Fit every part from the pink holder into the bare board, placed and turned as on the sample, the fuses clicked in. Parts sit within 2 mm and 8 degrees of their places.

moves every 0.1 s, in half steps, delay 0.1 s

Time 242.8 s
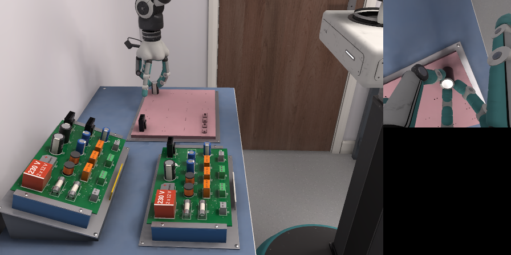C530 R467615525500600500599500513020t500482646i602467638m511515646r490514646l395466636e536485491

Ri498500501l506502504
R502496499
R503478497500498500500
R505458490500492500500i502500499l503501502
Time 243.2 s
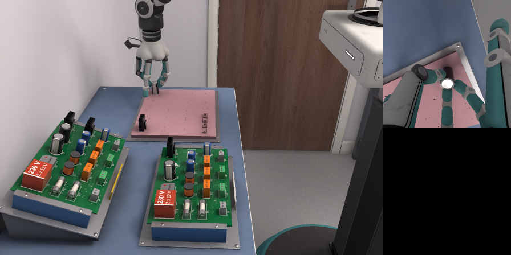C530 R467615525500600500599500513020t500482646i597468642m511514646r490514646l402468641e536484491

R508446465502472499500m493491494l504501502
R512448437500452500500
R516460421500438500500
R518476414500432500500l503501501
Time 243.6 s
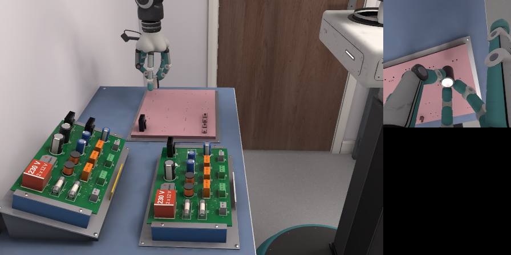C530 R468604516500600500592500538008t500489642i599468641m508510643r493510643l406469643e539473484

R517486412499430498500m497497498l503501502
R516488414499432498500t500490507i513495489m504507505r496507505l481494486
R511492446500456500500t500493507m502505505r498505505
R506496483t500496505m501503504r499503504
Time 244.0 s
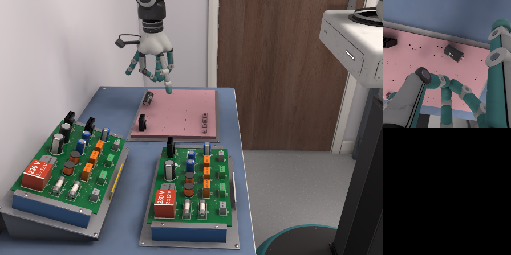C530 R472601497500600501563499578007t500489644i604466637m508510644r492509644l399467639e541467475

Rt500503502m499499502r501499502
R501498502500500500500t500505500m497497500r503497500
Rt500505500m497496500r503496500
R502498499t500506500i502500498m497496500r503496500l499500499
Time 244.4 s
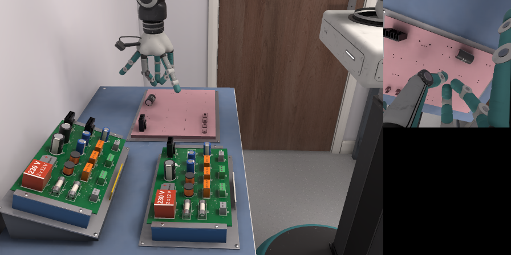C530 R471601496500600501560499580007t500491647i611464631m508510647r493510647l388463630e541467475

R501502504500508500500t500494500i503500498m501502500r499502500
R497506508500524500500t500489499i503499497m503506499r496506499
R494510511500534500500t500486499i502499498m505509499r494509499
R492514512498536501500t500487500m507510500r493510500
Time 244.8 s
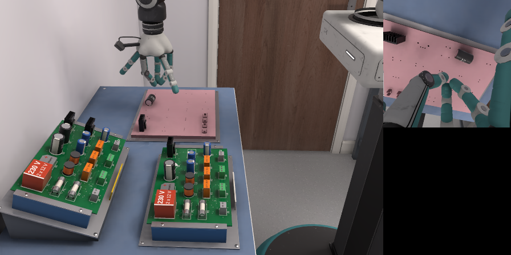C530 R471602497500600501569499572012t500485646i612463629m508511646r491511646l387463629e540468476

R494518511498536501500t500489501m507510501r493510501
R494518511500536500500
R492518512501536502500t500496500m503504500
R494520511501536502500r499502500
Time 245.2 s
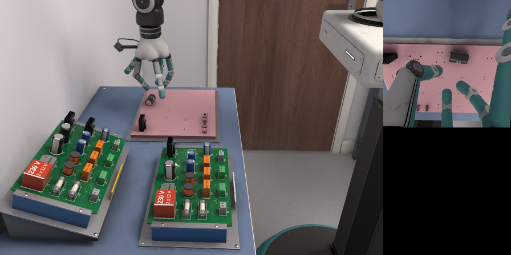C530 R469606500500600500586500551037t500473647i613463629m515522647r484521647l387463629e538472478

R493518509500536500500
R493518509500536500500
R492516512500536500500
R494516511500536500500
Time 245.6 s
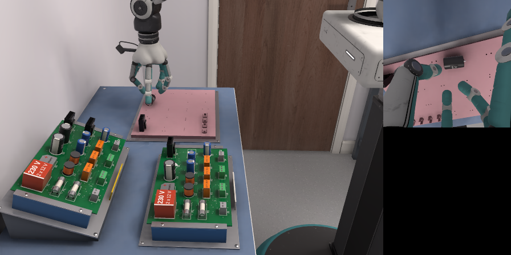C530 R467611502500600500597500525039t500472647i613463629m516522646r484522647l387463629e535477479

R494512511501534502500
R494510511501534502500
R495506509498528501500
hold
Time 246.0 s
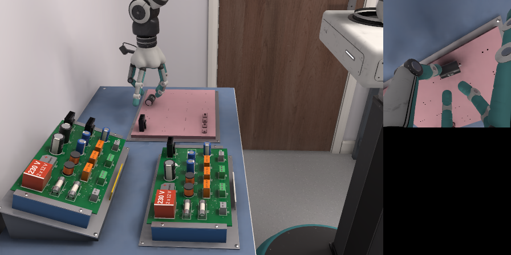C530 R465614504500600500600500499040t500472647i613463629m516523646r483522647l387463629e534480481

hold
hold
R502510499503500501500
R502522499
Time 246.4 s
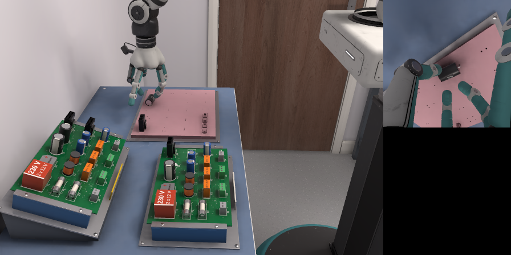C530 R465614505500600499600500496040t500472647i613463629m516523646r483522647l387463629e534480481

R502526499
R502522499
R502516499
R502510499
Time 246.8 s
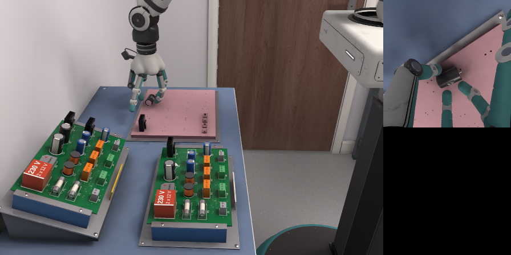C530 R465619505500600500600500496040t500472647i613463629m516523646r483522647l387463629e532483481

hold
hold
Rt500502500m499499500r501498500
Rt500505500m497496500r503496500
Rt500505500
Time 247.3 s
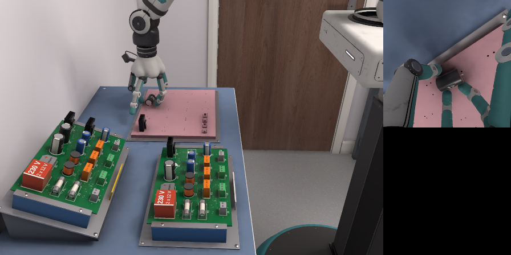C530 R465621504500600501600500496038t500473647i613463629m516522646r484522647l387463629e532484481

Rt500505500m497496500r504496500
Rt500505500m497496500r504496500
Rt500505500m497496500r503496500
Rt500501500m500499500r503495500
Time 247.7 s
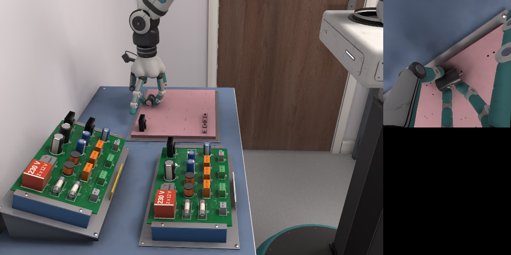C530 R465621504500600501600500496027t500479647i613463629m513518647r488517647l387463629e532484481

Rt500502499m499498499r501498499
Rt500506497i498501502m497495497r503496497l502501502
Rt500509495i494502505m496494496r503495496l505501504
Rt500508496i493502506m496495497l506502505
